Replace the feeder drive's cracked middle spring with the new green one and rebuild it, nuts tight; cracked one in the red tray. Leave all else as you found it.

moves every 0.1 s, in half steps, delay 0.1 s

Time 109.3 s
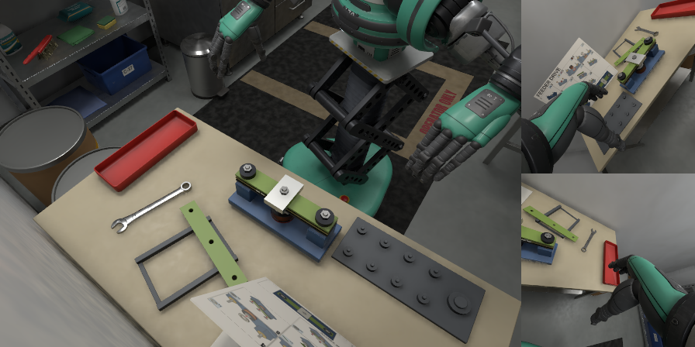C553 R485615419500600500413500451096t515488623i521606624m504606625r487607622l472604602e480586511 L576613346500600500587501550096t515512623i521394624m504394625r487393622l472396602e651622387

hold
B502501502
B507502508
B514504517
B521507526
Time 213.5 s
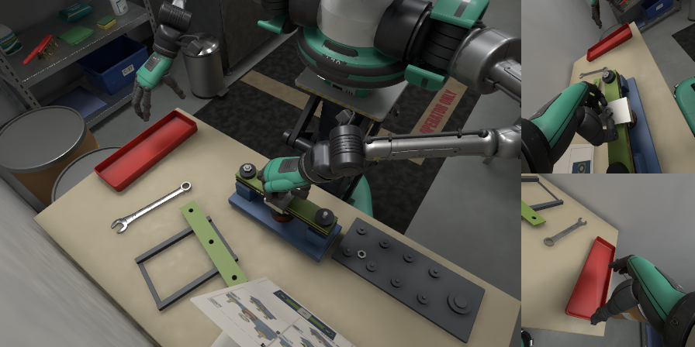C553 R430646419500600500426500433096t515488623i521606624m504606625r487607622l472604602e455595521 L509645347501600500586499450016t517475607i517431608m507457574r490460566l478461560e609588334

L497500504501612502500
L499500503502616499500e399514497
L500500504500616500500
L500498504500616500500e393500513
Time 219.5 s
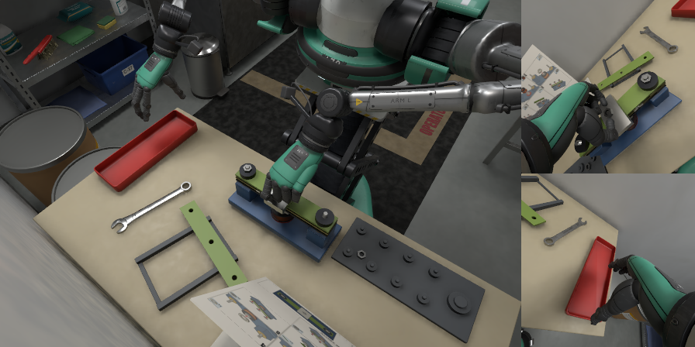C553 R430646419500600500426500433096t515488623i521606624m504606625r487607622l472604602e455595521 L509645348501600500587499550016t517475606i517431608m507456574r490460564l479461558e610572338

L497502499503580501500r500500502
L496500497501578502500
L496498497501578502500e504556485
L497498499501580502500e493580481
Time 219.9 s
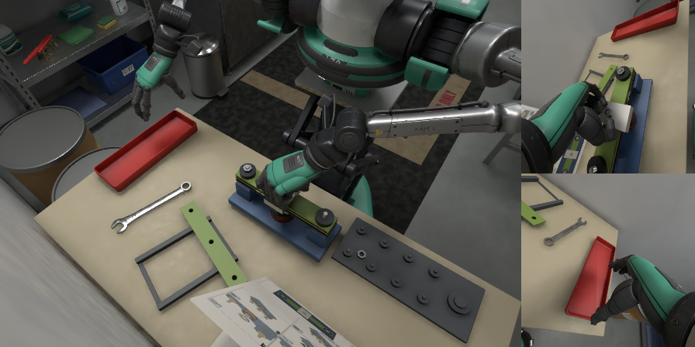C553 R430646419500600500426500433096t515488623i521606624m504606625r487607622l472604602e455595521 L509645347501600500600499494016t517474606i517431608m507456574r490460566l478461559e614580337

L500502500503590501500e475586479
L500502500500600500500
L497502504500610500500
L495498504501614502500
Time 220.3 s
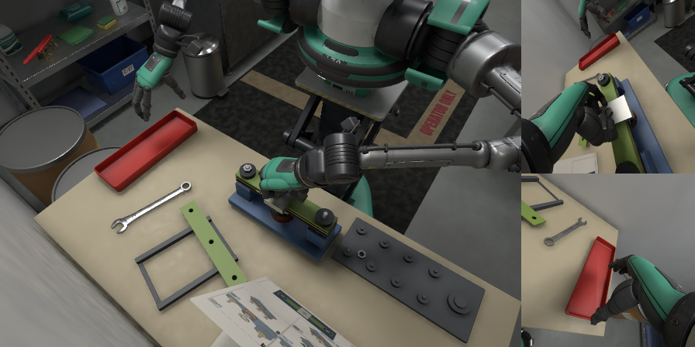C553 R430646419500600500426500433096t515488623i521606624m504606625r487607622l472604602e455595521 L509645347501600500581499442016t517474606i517431608m507456574r490460566l478461559e609591333

L498500505500616500500
L502500504500616500500e392506505
L502500504500618500500e396490514
L501500502499612498500
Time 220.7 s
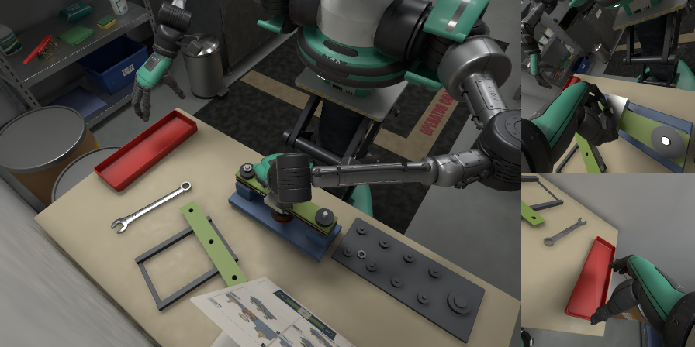C553 R430646419500600500426500433096t515488623i521606624m504606625r487607622l472604602e455595521 L508645348500600501502501400016t517475606i517431608m507456574r490460566l478461559e584595333

L501498502497574499500e434488516
L500500500497532499500
L501498497497506499500
hold
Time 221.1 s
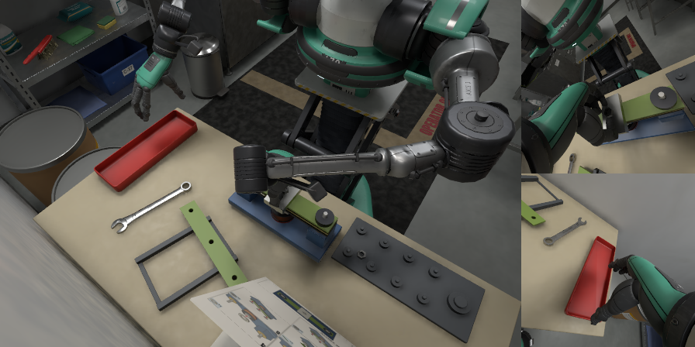C553 R430646419500600500426500433096t515488623i521606624m504606625r487607622l472604602e455595521 L508645349500600500458500409016t517475606i517431608m507456574r490460566l478461559e576594335

L502500499t500498500i500503500
Lt500495500i500505500
Li501505500
Li501505500
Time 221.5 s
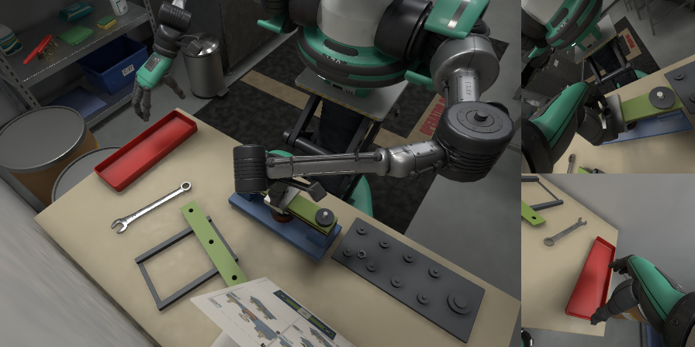C553 R430646419500600500426500433096t515488623i521606624m504606625r487607622l472604602e455595521 L509645349500600500459500409011t517472606i517435608m507456574r490460566l478461559e576594335

Li501505500
L500500500500498500500t500499500i500505500
Lt501498500i500503500
Lt501497500i500500499
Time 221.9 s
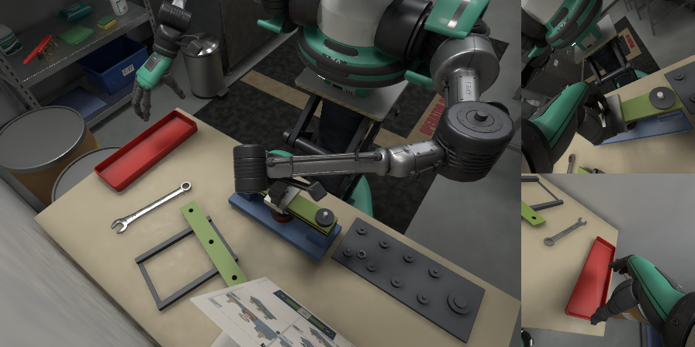C553 R430646419500600500426500433096t515488623i521606624m504606625r487607622l472604602e455595521 L509645349500600500460500409006t517469606i518439609m507456574r490460566l478461559e576594335

L500500500500494500500t501499499i501503498
L501500497500458500500t501494497i502508496m500500498r500500498l501499499
L501500497500418500500t501490495i502513494m500500497r500500497l501499497e567500484
L502500495500394500500t501487494i502515492m500500497
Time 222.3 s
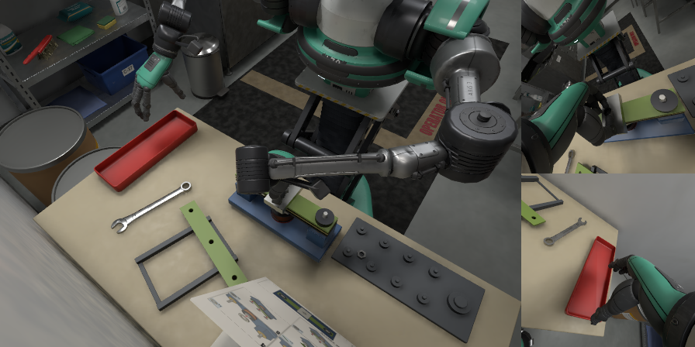C553 R430646419500600500426500433096t515488623i521606624m504606625r487607622l472604602e455595521 L508645349501600500478500402005t518468606i519439608m507456573r490460565l479461558e583594334

L502500495500388500500t501487494m500500497r500500497e599492489
L502500495500386500500i503515492m500500497r500500497l500500498
L503500496498388501500m500500497l500500498
L503500496498390501500m500500497r500500497l500499498e591478510
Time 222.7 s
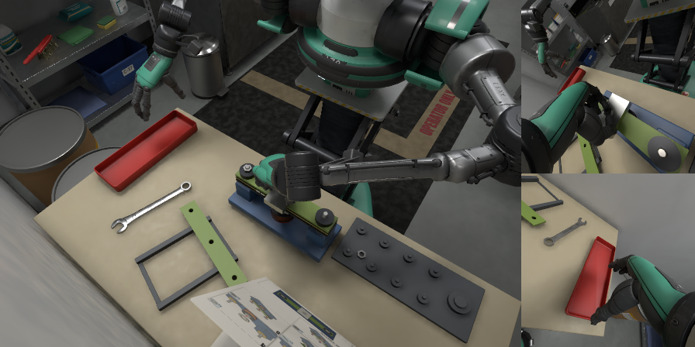C553 R430646419500600500426500433096t515488623i521606624m504606625r487607622l472604602e455595521 L508645348501600500555499416004t518467606i518440608m507456569r490460561l479460555e603592333

L504500498500392500500
L504500498501398502500m500500497r500499497l500499498
L504500500501408502500e537464513
L503500501500414500500m500500497r500499498l500499498
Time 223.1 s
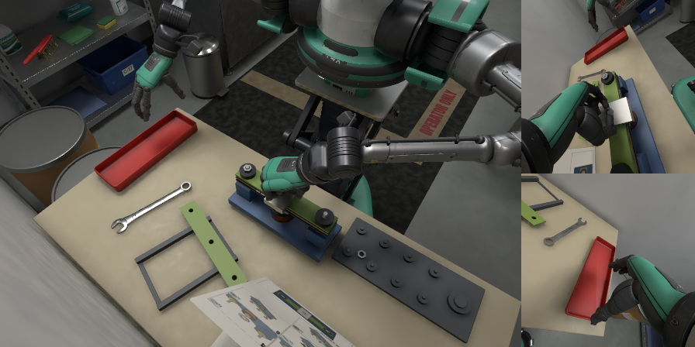C553 R430646419500600500426500433096t515488623i521606624m504606625r487607622l472604602e455595521 L509645347501600500597500476004t518467606i519440608m507456566r490459558l478459553e615586335

L503500501499414498500
L503500501499414498500e488490497
L504500503500406500500t501487493m500499499r500499499
L502500504498396501500e441478492
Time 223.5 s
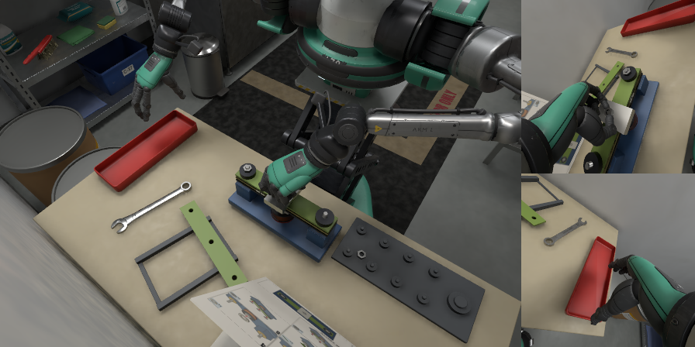C553 R430646419500600500426500433096t515488623i521606624m504606625r487607622l472604602e455594521 L509645347501600501593499536004t518468606i519440609m507456563r490459557l478458552e613583336

L502500504497390499500
L499500503499388498500r499499499l500500499
L499500503499388498500e385478506
L499500503497388499500
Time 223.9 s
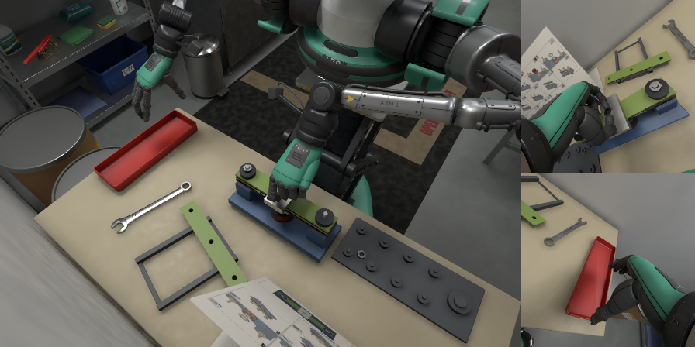C553 R430646419500600500426500433096t515488623i521606624m504606625r487607622l472604602e455595521 L510645348499600502540499591005t518467606i519440609m507455563r490458556l478458551e594578335

L499500503496388497500e390496521
L499500503498388496500e400472532
L499500503499414498500e426460535
L498500501497458499500
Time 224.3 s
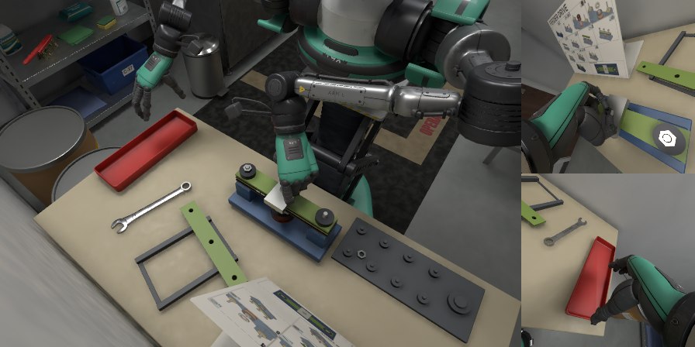C553 R430646419500600500426500433096t515488623i521606624m504606625r487607622l472604602e455595521 L510645348499600501464499593005t518467606i519440609m507455563r490457556l478458551e575573340

hold
hold
hold
L498498501
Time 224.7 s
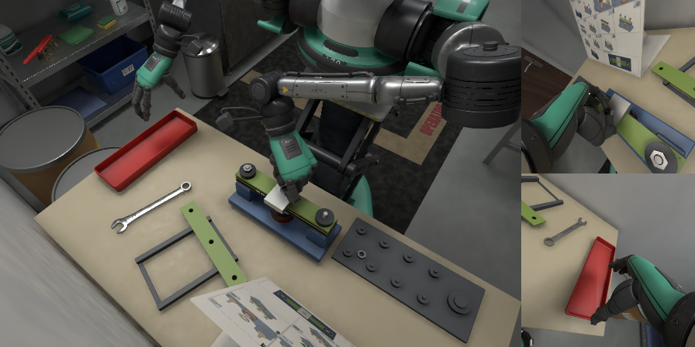C553 R430646419500600500426500433096t515488623i521606624m504606625r487607622l472604602e455595521 L510645349499600500455500589005t518467606i519440609m507455563r490457556l478458551e573572341

L500494500
L499490498
L499488498e501484506
L500488500e499474512
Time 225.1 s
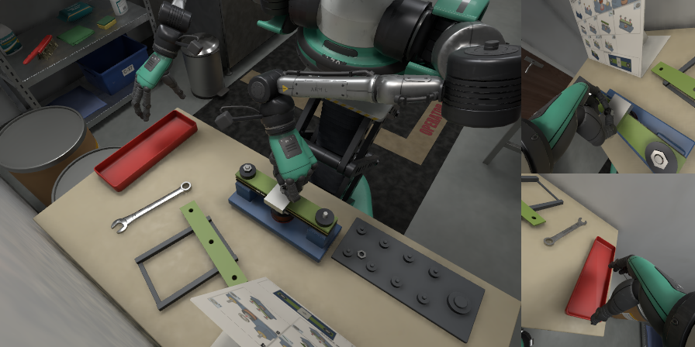C553 R430646419500600500426500433096t515488623i521606624m504606625r487607622l472604602e455595521 L510644348499600500455500589005t518467606i519440609m507455563r490457556l478458551e573571341

L500486500e499476512
Le501486506
L500496500
hold
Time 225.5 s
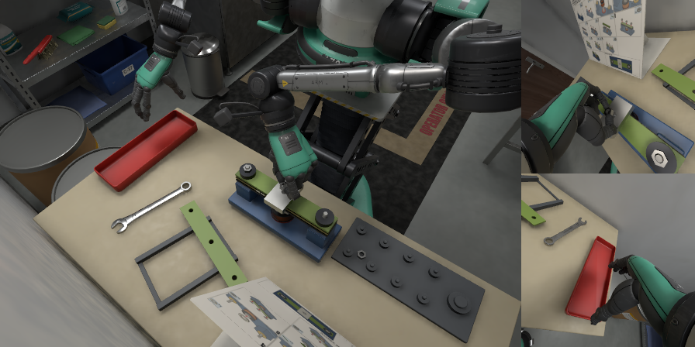C553 R430646419500600500426500433096t515488623i521606624m504606625r487607622l472604602e455595521 L510642348499600500455500589005t518467606i519440609m507455563r490457556l478458551e573568343

hold
L504474498500508500500
L510452493502518499500
L537458476500528500500
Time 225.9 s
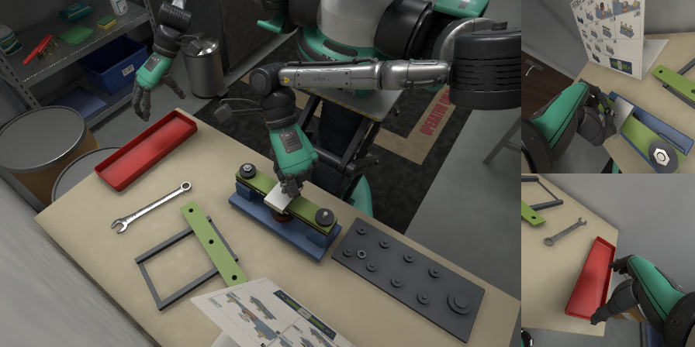C553 R430646419500600500426500433096t515488623i521606624m504606625r487607622l472604602e455595521 L510637348499600500460500592005t518467606i519440609m507455563r490457556l478458551e577565343

L568480457500534500500
L587494446500536500500e633506481
L592498441502536499500e644514492
L592498441500538500500e652530503
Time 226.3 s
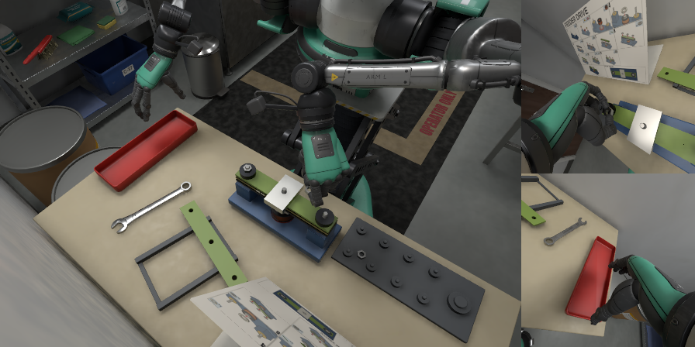C553 R430646419500600500426500433096t515488623i521606624m504606625r487607622l472604602e455595521 L524635339499600500482500598005t518467606i519440609m507455563r490457556l478458551e595565340

L590502442500538500500
L586518448500536500500
L577536452500536500500
L568560457500538500500e612600540
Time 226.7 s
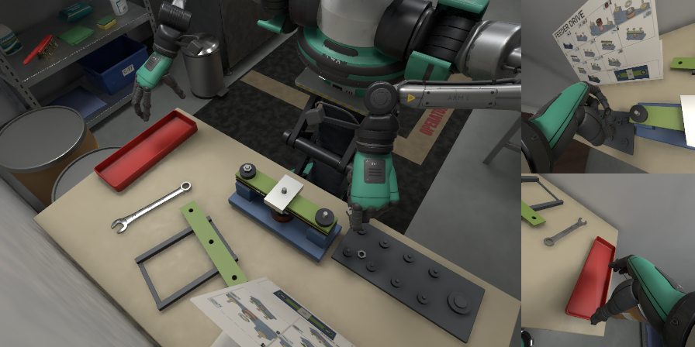C553 R430646419500600500426500433096t515488623i521606624m504606625r487607622l472604602e455595521 L544638326499600501512499599005t518467606i519440609m507455563r490457556l478458551e633580344

L561576460499538498500e595600546
L558584464499536498500
L556584465500536500500
L554580465498534501500e560550560
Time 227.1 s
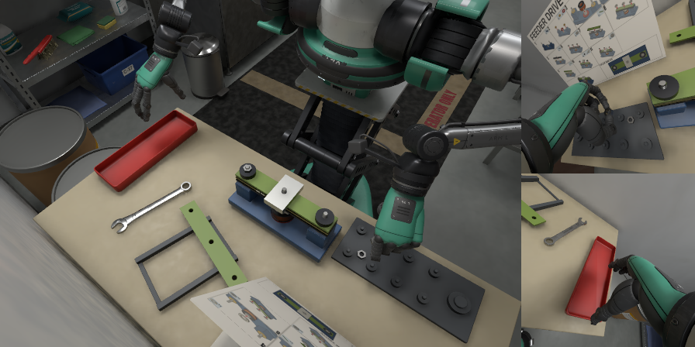C553 R430646419500600500426500433096t515488623i521606624m504606625r487607622l472604602e455595521 L555653319500600501535499594005t518467606i519440609m507455563r490457556l478458551e647595352

L548578471498528501500e542526547
L530568484500518500500e519506522
L511554495
L499528498
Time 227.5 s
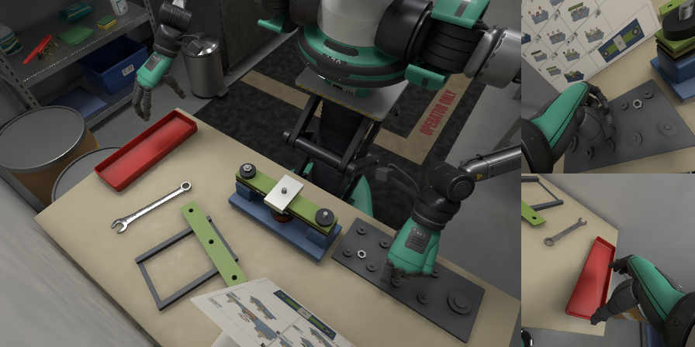C553 R430646419500600500426500433096t515488623i521606624m504606625r487607622l472604602e455595521 L563669314500600501551499586005t518467606i519440609m507455563r490457556l478458551e655602361

L499510498
hold
hold
hold
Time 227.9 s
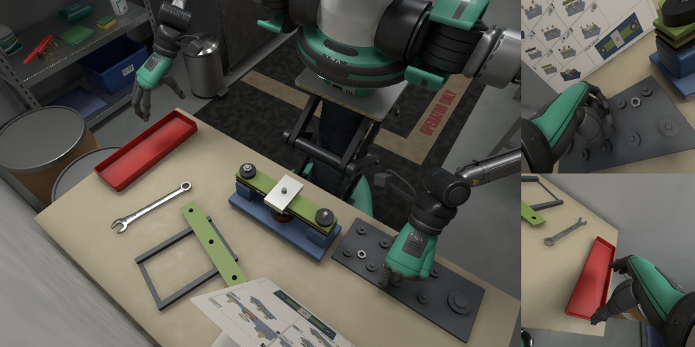C553 R430646419500600500426500433096t515488623i521606624m504606625r487607622l472604602e455595521 L563670314500600501551499586005t518467606i519440609m507455563r490457556l478458551e655602360

hold
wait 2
Lt501488494i503515490
L500502500
L498506501
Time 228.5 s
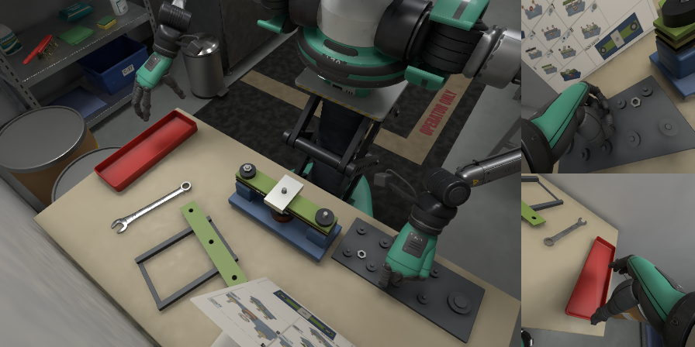C553 R430646419500600500426500433096t515488623i521606624m504606625r487607622l472604602e455595521 L563670314500600501551499586005t518467606i518440609m507455563r490457556l478458551e655602360

L500510500
L500510500
L500506500
L500504500
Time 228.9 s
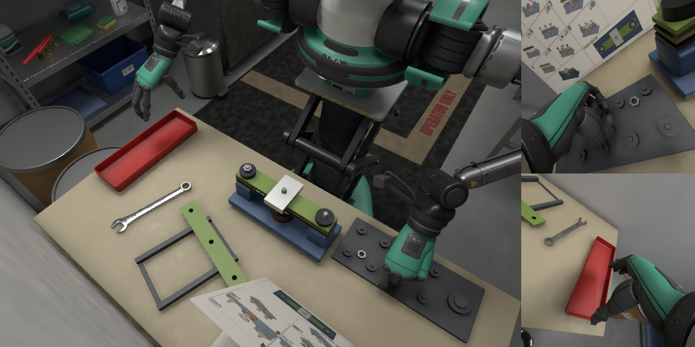C553 R430646419500600500426500433096t515488623i521606624m504606625r487607622l472604602e455595521 L563672314500600501551499586005t518467606i518440609m507455563r490457556l478458551e654601360

hold
L500502500
L500504500
L500504500
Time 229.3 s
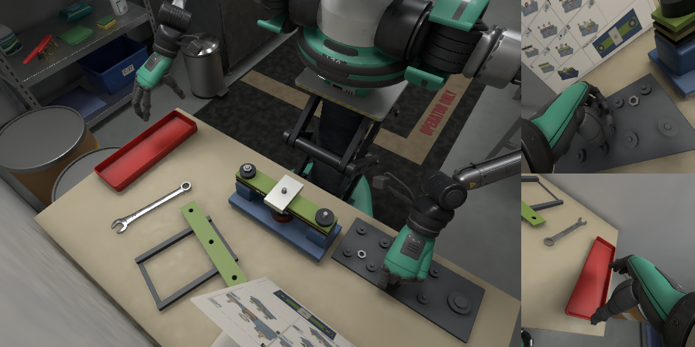C553 R430646419500600500426500433096t515488623i521606624m504606625r487607622l472604602e455595521 L563673314500600501551499586005t518467606i518440609m507455563r490457556l478458551e654601359

L500504500
L500500500
hold
hold
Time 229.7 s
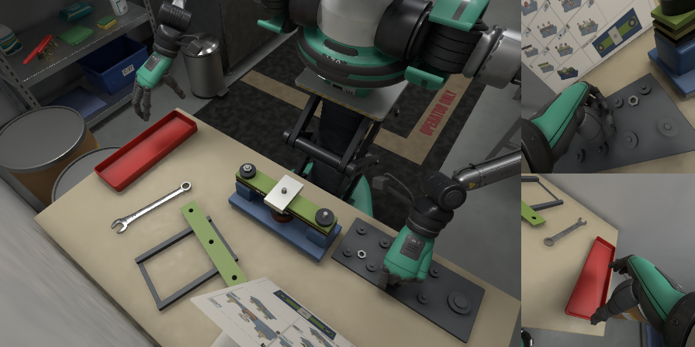C553 R430646419500600500426500433096t515488623i521606624m504606625r487607622l472604602e455595521 L563673314500600501551499586005t518468606i518440608m507455563r490457556l478458551e654601359

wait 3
Lt500493497i502509495
Lt500499500i500501500
Lt500501500i500499500
Lt500502500i500498500
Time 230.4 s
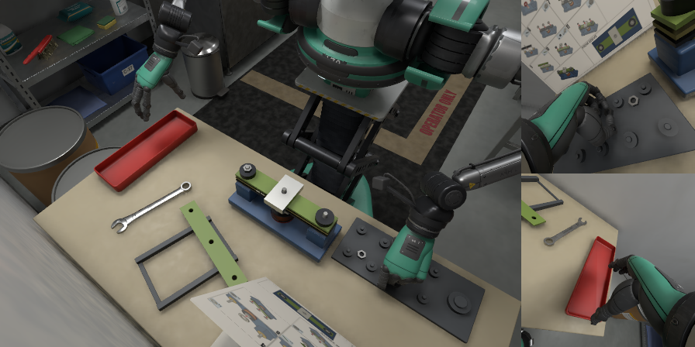C553 R430646419500600500426500433096t515488623i521606624m504606625r487607622l472604602e455595521 L563673314500600501551499586006t518468607i518440609m507455563r490457556l478458551e654601359

Lt500503500i500498500
L500494500t500503500i500497500
L500470500t499507500i498491500m500501504r500502502l500501501
L495444503498502501500t499504499i499493499m500502507r500502506l501502505
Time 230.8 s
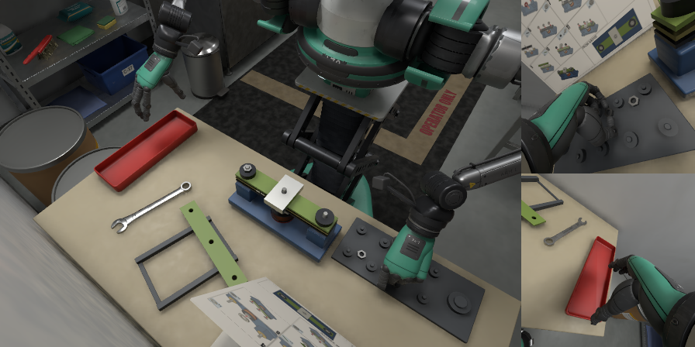C553 R430646419500600500426500433096t515488623i521606624m504606625r487607622l472604602e455595521 L563671314500600501551499586012t518472607i518435609m507455563r490458556l478459551e655601360

L480424514500510500500m500502508r500500505l501501504
L461414525500518500500m500500506r500500504l500500505
L449412533500524500500i500501500m499499505l500501504
L444414535500528500500r500500502l501501504
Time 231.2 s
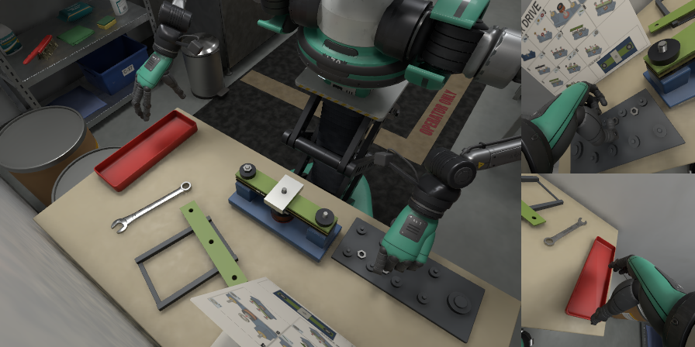C553 R430646419500600500426500433096t515488623i521606624m504606625r487607622l472604602e455595521 L557656317500600500558500581016t517475606i517431608m507457571r490459561l478460556e655601360

L443414538502528499500r500500502
L441416539502528499500m500500501r500500502
L432432543500528500500r500500502
L422452550500528500500r500500502
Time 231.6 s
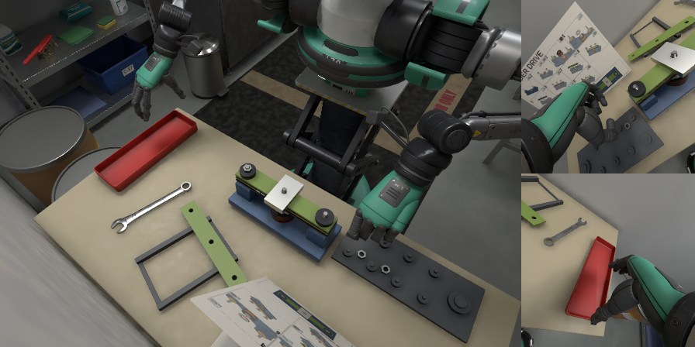C553 R430646419500600500426500433096t515488623i521606624m504606625r487607622l472604602e455595521 L543637327500600500575500566016t517475606i517432608m506457574r490459564l479461559e646594351

L414476556501528502500
L411492560501528502500r500501501
L409500561501528502500e418468457
L408500559500528500500e411464460
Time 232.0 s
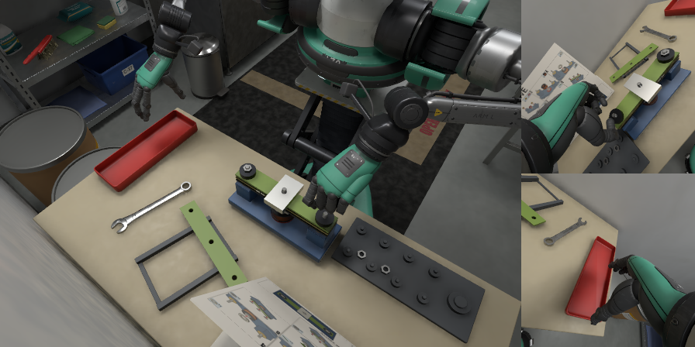C553 R430646419500600500426500433096t515488623i521606624m504606625r487607622l472604602e455595521 L525634339500600500587499549016t517475606i517432608m506457574r490460566l479461559e631587341

L409500561500528500500e409470466
L409500561501526502500e406474474
L409500561501526502500e404480479
L410498558501526502500e403484486
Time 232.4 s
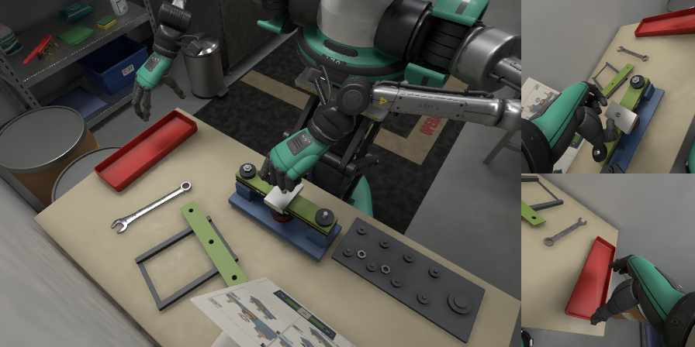C553 R430646419500600500426500433096t515488623i521606624m504606625r487607622l472604602e455595521 L505634352501600500595499531016t517475606i517432608m506457574r490460566l479461559e610581335

L414500556501526502500e406486493
L421504553499524503500
L446518536499516503500
L475530516501508502500
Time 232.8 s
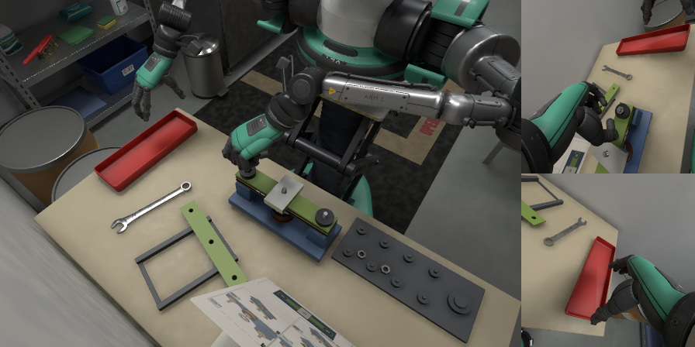C553 R430646419500600500426500433096t515488623i521606624m504606625r487607622l472604602e455595521 L490636362501600500599499515016t517475606i517432608m506457574r490460566l479461559e593580335

L495524503
hold
hold
hold
